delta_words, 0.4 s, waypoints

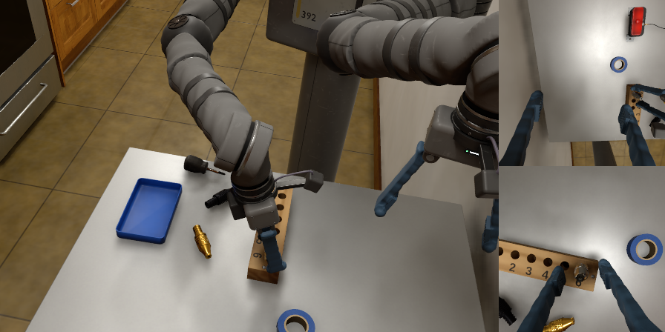R 84 694 544, 25 97 4, 19 -1 -98, 56. L 277 478 430, 0 100 0, -93 0 38, 124. Camera 759, 4 68 74, 100 -7 0

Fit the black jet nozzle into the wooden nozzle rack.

R left 8 up 38 away 11 tipnear 2 ccw 4 tipleft 4 L right 0
